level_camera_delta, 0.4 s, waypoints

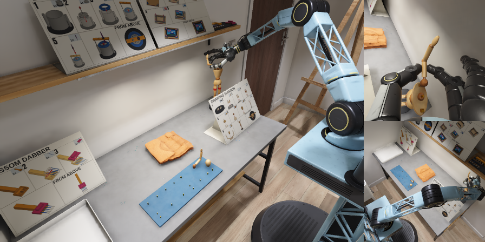R 182 516 1438, -87 49 -1, -19 -32 93, 8, tips 0 -17 175, 30 95 176, 0 14 178, -30 94 176. Base. Camera 880, -3 57 82, 100 6 0

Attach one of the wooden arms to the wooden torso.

R501504498500501501492t500513495i500501500m500480491 B500500500
